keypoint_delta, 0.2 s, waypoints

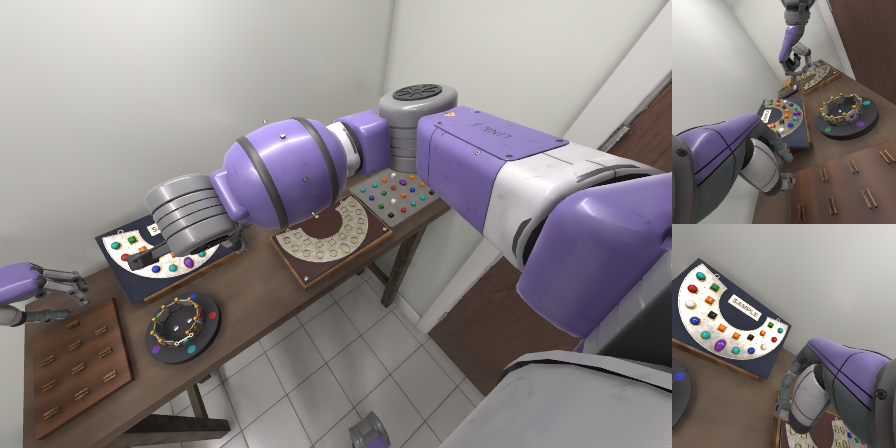R -177 404 278, 13 99 5, -37 0 93, 0, tips 18 36 106, 19 54 108, 7 44 66, -11 42 58. L -455 433 164, 12 98 16, -60 20 -78, 16, tips 15 -31 124, 24 -61 125, 6 -62 125, -10 -40 66. Base. Head -34 52. Camera 507, 0 79 62, 100 0 0

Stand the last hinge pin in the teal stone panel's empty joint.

R467500437502500501494500507t500503499i501496498m500500501r500500500 L500500500497500497502498504t500500500i500499500m500500500r500500500
